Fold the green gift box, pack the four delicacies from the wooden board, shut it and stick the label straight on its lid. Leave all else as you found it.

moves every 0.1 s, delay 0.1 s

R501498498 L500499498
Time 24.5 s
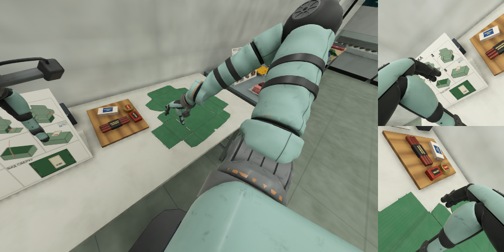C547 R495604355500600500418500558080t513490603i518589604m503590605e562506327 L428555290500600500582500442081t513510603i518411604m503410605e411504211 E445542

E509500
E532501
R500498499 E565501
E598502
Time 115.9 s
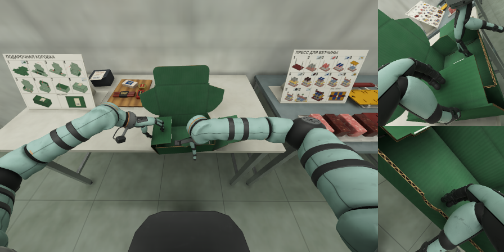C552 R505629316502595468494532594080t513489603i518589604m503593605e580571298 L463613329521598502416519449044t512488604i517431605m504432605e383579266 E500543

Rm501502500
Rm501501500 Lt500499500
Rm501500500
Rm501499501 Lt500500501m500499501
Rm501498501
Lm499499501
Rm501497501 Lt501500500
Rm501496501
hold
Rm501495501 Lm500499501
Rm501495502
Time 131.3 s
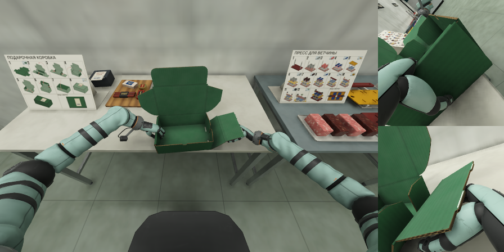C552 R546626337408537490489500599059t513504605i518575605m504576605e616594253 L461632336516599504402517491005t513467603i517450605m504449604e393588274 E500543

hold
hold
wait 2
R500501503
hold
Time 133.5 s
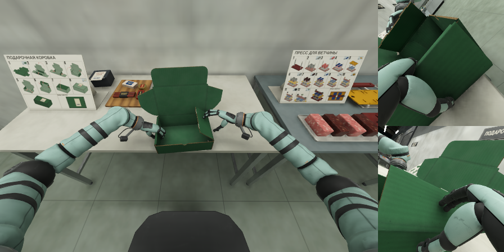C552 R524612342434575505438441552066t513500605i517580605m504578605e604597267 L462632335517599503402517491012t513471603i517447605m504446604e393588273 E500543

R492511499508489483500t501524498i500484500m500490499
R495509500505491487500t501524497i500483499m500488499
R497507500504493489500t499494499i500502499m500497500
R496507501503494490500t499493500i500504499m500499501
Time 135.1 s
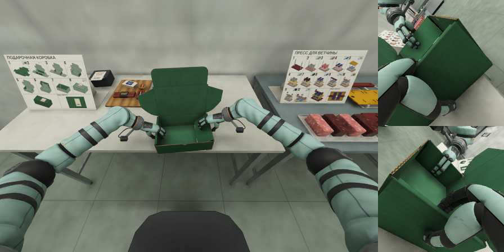C552 R521623342477597503403477512041t513515604i517567605m504570606e598586283 L462632335517599503402517491019t513476604i517445605m504445605e393588274 E500543

R500510501499489488500i500495500m500496500
R500509502500491487500t500503500i500495500m500496500
R500508501501492487500
R501506501501494490500t500503500i500495500m500497500
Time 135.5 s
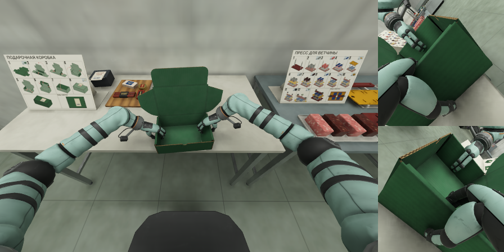C552 R522628342498600500400498496031t513520604i517563605m504565605e592582289 L462632335517599503402517491019t513477604i517445605m504445605e393588273 E500543

R501503501500497495500t500505500i500495500m500497500 L499511499
R502501500t500506499i500494499m500497499
R503501500t500507499i500493499m500496500
Rt500507498i500491498m500496499
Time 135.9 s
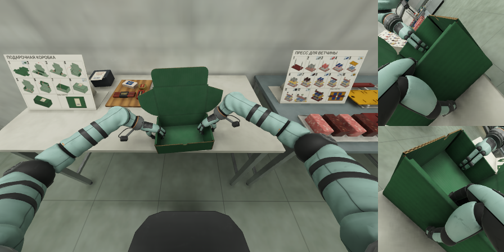C552 R523629342505600500400505491025t513524604i517561605m504563605e590580291 L462632335517599503402517491019t513477604i517445605m504445605e393588273 E500543

Rt500507498i500490498m500495499
R500500500t501508498i500489498 L500499500500500500500
Rm500495499
R501499500t501510497
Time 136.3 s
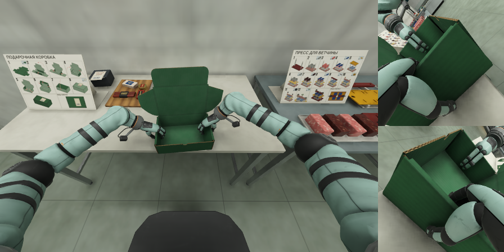C552 R523629341505600500400505491024t514524604i517560605m504561605e590580290 L462631335517599503402517491019t513477604i517445605m504445605e393587273 E500543

Rt500512496i500490498
Rt501515496i500488498m500495499
Rt501515495i500487497m500494499 L500501499
Rt501517495i499487497
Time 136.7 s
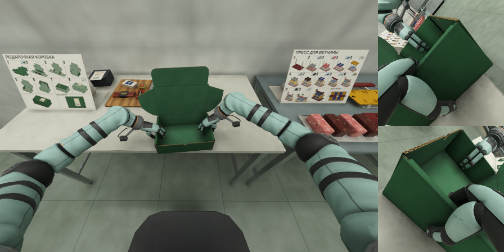C552 R523629341505600500400505491022t513524604i518559605m504560605e590580290 L462631335517599503402517491019t513477604i517445605m504445605e393587272 E500543

L500503499
R500500497500499500500t501516495 L500508499498500502500
R501501497t502517494 L499511498497500504500
R502501498t502519493i500486496m500494498 L499512498
R502501499500499499500t502521492i500484495m500493498
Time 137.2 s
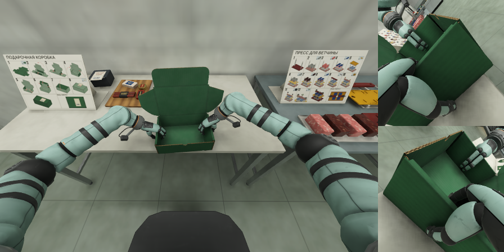C552 R523629341504600500401504491022t513524604i517558605m503559605e590580290 L462632335515599502402515490019t513477604i517445605m504445605e393587274 E500543

R502501500t502523491i500483495
R503501501500500501500i500482495m501492498
R504499501500500505500t503524490i500481494m501492497
R504498500499500509500
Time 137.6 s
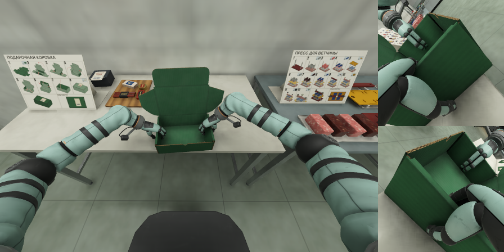C552 R524629341504600501401504490020t513526603i517559605m503559605e591580290 L462632335515599501402515490019t513477604i517445605m504445605e394587275 E500543

R503497501499500511500t502524490i500480493m500490497
R502497501499500512500t501518493i500484495m500493498
R501496500499500512500t501515494i500487496m500496499
R500496500499500510500t502517493i500488496 L499511499
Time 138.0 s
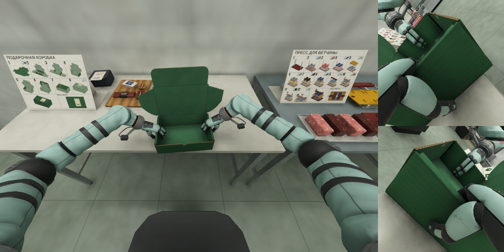C552 R525629341488599499401488490008t513531602i517552604m504553603e593584287 L462632335515599502402515490019t513477604i517445605m504445605e393587274 E500543

Rt502519491i500488495m500498499
R498498500500500502500i500487494m500497499
Rt503520491i500485494m500495499
Rm500495499
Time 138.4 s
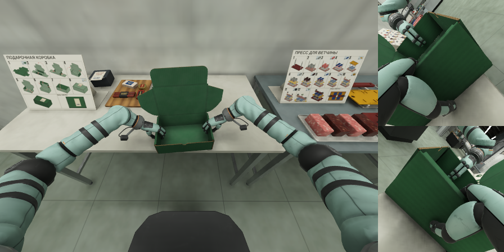C552 R525628341479598499403479490005t513533602i517549604m504551603e593586285 L462632335515599502402515490019t513477604i517445605m504445605e393587274 E500543

R497499500t502518493i499488496m500497499
R498502500500500498500t501514494i499491496m500498499
R498506500500500496500t501512496i499493498m500499500
R497508501500500495500t501510497i500494498m500499500
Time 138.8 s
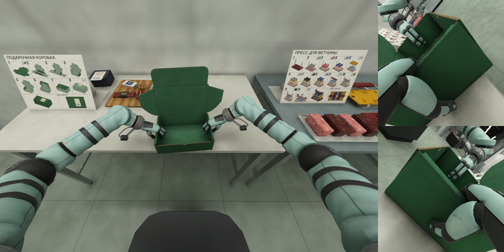C552 R525629341481598499402480491004t513532602i517549604m504550603e593586285 L462632335515599502402515490019t513477604i517445605m504445605e393587274 E500543

R497509500500500496500t501509497m500500499
R497511500t501508498i500494498
R497511500t501508498i500495498
R498511500t501508497i500495498m500500501
